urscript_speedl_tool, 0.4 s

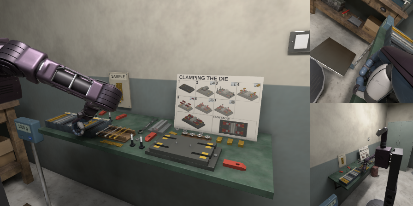R -414 433 902, -10 98 -17, -87 0 49, 0, tips 15 31 90, 15 48 91, 5 36 62, -8 34 55, -18 33 50. Base. Camera 469, -1 29 96, 100 5 0

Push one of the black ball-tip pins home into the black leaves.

speedl(in_tool([-0.069, 0.000, -0.015, 0.00, 0.00, 0.00]), a=5)
rq_move(255)
set_thumb([0.000, 0.000, 0.000])
set_index([0.000, 0.000, 0.000])
set_middle([0.000, 0.000, 0.000])
set_ring([0.000, 0.000, 0.000])
set_little([0.000, 0.000, 0.000])
set_base([0.000, 0.000, 0.000])
